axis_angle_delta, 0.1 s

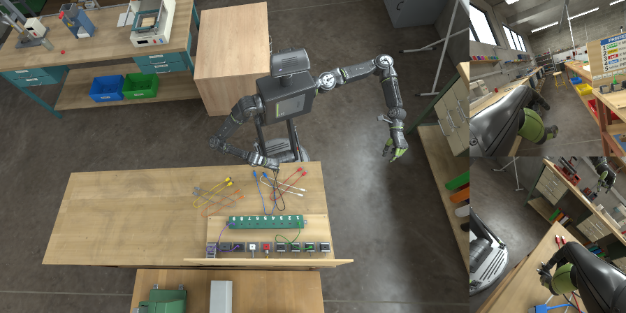R 289 -165 48, 0 1 -100, 17 99 1, 0, tips 15 36 124, 16 57 125, 6 44 66, -10 41 57, -21 40 52. L 500 382 229, 42 -45 -79, -88 0 -48, 20, tips 14 -22 125, 15 -72 125, 6 -43 74, -10 -40 66, -22 -39 60. Base. Camera 886 -349 1492, -46 -1 -89, 26 96 -15

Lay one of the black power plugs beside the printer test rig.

right position: 0.1 0.0 0.0; rotation: -0.02 0.22 -0.97 0.3; gripper: 0.0; thumb: 0.1 1.3 -0.4; index: 0.2 -1.2 -0.5; middle: 0.0 0.0 -0.2; ring: 0.0 0.1 -0.1; little: 0.0 0.1 -0.1
left position: 0.0 0.0 0.0; gripper: 2.0; thumb: 0.0 0.0 0.0; index: 0.0 0.0 -0.1; middle: 0.0 -0.1 0.0; ring: 0.0 0.0 0.0; little: 0.0 0.0 0.0
base: 0.0 0.0 0.0
